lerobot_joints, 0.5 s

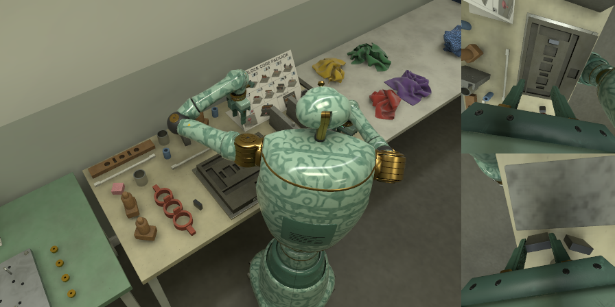R joints 51 15 -42 73 81 -125 -66, 539 -164 840, -1 -1 -100, 60 80 -1, 43. L joints 81 74 -53 129 155 -141 66, 348 326 1106, 0 0 -100, -70 -71 0, 52. Torso joints 347. Base. Camera -797 96 2221, 63 15 -76, 19 -98 -4
{"right_j1.pos": 50.5, "right_j2.pos": 15.0, "right_j3.pos": -41.6, "right_j4.pos": 72.7, "right_j5.pos": 81.4, "right_j6.pos": -125.1, "right_j7.pos": -66.2, "right_grip.pos": 39, "left_j1.pos": 80.6, "left_j2.pos": 73.6, "left_j3.pos": -53.3, "left_j4.pos": 129.0, "left_j5.pos": 154.9, "left_j6.pos": -140.5, "left_j7.pos": 65.7, "left_grip.pos": 48, "t1.pos": 347.4, "forward.pos": 0.0, "left.pos": 0.0, "turn_left.pos": 0.0}

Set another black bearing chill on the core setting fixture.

{"right_j1.pos": 59.0, "right_j2.pos": 19.6, "right_j3.pos": -47.1, "right_j4.pos": 84.4, "right_j5.pos": 104.6, "right_j6.pos": -141.4, "right_j7.pos": -35.6, "right_grip.pos": 29, "left_j1.pos": 80.3, "left_j2.pos": 73.6, "left_j3.pos": -53.2, "left_j4.pos": 129.1, "left_j5.pos": 154.6, "left_j6.pos": -140.4, "left_j7.pos": 65.5, "left_grip.pos": 48, "t1.pos": 348.3, "forward.pos": 0.1, "left.pos": -0.2, "turn_left.pos": 0.0}
